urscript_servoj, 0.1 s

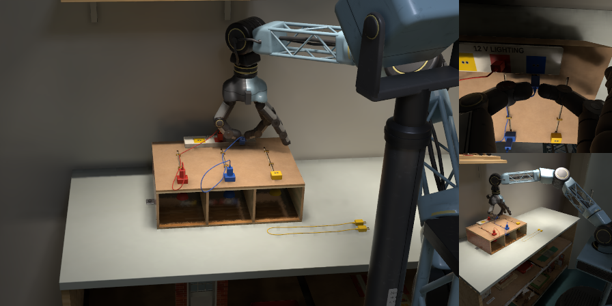R joints 16 54 62 68 135 -82 -45, 839 202 142, 0 1 -100, -8 -100 -1, 7, tips 0 -16 158, 30 110 168, 0 14 160, -30 110 168. Torso joints 380. Base. Camera -853 616 985, 87 -19 -45, -21 -98 2
servoj([0.2725, 0.9352, 1.0835, 1.1948, 2.3475, -1.4354, -0.7820])
rq_move(244)
set_thumb([0.000, -0.016, 0.158])
set_index([0.030, 0.110, 0.168])
set_middle([0.000, 0.014, 0.160])
set_ring([-0.030, 0.110, 0.168])
set_torso([0.380])
set_base([0.000, 0.000, 0.0000])

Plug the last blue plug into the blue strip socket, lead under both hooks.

servoj([0.2702, 0.9338, 1.0815, 1.1932, 2.3438, -1.4349, -0.7818])
rq_move(255)
set_thumb([0.000, -0.014, 0.157])
set_index([0.030, 0.109, 0.169])
set_middle([0.000, 0.010, 0.159])
set_ring([-0.030, 0.109, 0.168])
set_base([0.000, 0.000, -0.0001])
